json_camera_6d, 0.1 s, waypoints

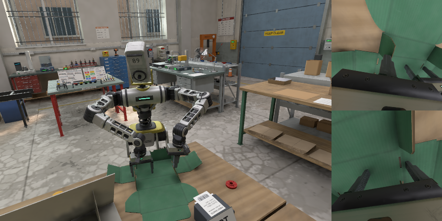R -133 354 1116, 5 94 34, -98 12 -18, 100. L 52 297 1066, -12 95 30, -97 -5 -24, 0. Base. Camera 1541, -5 -94 -34
{"right": {"position": [-0.133, 0.354, 1.116], "rotation": [0.206, 0.320, -0.925, -0.977, 0.119, -0.177], "gripper": 0.100}, "left": {"position": [0.052, 0.297, 1.066], "rotation": [0.215, 0.322, -0.922, -0.969, -0.045, -0.242], "gripper": 0.000}, "base": [0.000, 0.000, 0.000]}

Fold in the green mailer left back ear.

{"right": {"position": [-0.132, 0.365, 1.120], "rotation": [0.208, 0.322, -0.923, -0.977, 0.120, -0.178], "gripper": 0.100}, "left": {"position": [0.027, 0.327, 1.069], "rotation": [0.212, 0.319, -0.924, -0.928, -0.230, -0.293], "gripper": 0.000}, "base": [0.000, 0.000, 0.001]}
